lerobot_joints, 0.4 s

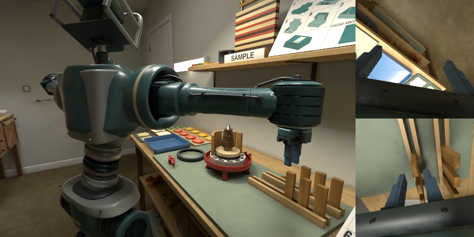R joints 91 92 -95 97 -91 86 -56, 358 -534 182, 0 0 -100, 88 -48 0, 30. L joints 145 84 -116 125 -68 110 -137, 302 359 353, 0 0 -100, 0 100 0, 110. Torso joints 489. Base. Camera -351 -561 461, 80 56 -20, 57 -82 -2
{"right_j1.pos": 90.8, "right_j2.pos": 92.1, "right_j3.pos": -95.0, "right_j4.pos": 97.1, "right_j5.pos": -90.7, "right_j6.pos": 86.0, "right_j7.pos": -56.1, "right_grip.pos": 27, "left_j1.pos": 145.2, "left_j2.pos": 84.1, "left_j3.pos": -116.1, "left_j4.pos": 124.5, "left_j5.pos": -68.5, "left_j6.pos": 110.4, "left_j7.pos": -136.9, "left_grip.pos": 100, "t1.pos": 488.8, "forward.pos": 0.0, "left.pos": 0.0, "turn_left.pos": 0.0}

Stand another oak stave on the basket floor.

{"right_j1.pos": 90.7, "right_j2.pos": 92.7, "right_j3.pos": -95.0, "right_j4.pos": 97.2, "right_j5.pos": -90.7, "right_j6.pos": 85.8, "right_j7.pos": -56.7, "right_grip.pos": 27, "left_j1.pos": 145.2, "left_j2.pos": 84.1, "left_j3.pos": -116.1, "left_j4.pos": 124.5, "left_j5.pos": -68.5, "left_j6.pos": 110.4, "left_j7.pos": -136.8, "left_grip.pos": 100, "t1.pos": 488.8, "forward.pos": 0.0, "left.pos": 0.1, "turn_left.pos": 0.0}
